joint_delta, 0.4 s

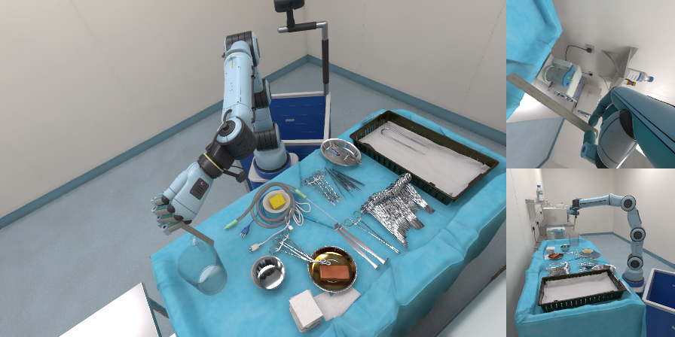R joints -12 2 11 84 -73 54 10, 928 -75 346, 13 -91 -39, 99 14 0, 3, tips 21 40 127, 22 67 129, 8 53 77, -12 51 68, -26 49 62. Camera 1219 332 848, -63 -29 -71, -21 96 -21

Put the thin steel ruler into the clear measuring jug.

R561519500482497425470497t501502499i500498499m500500500r500500500l501500500
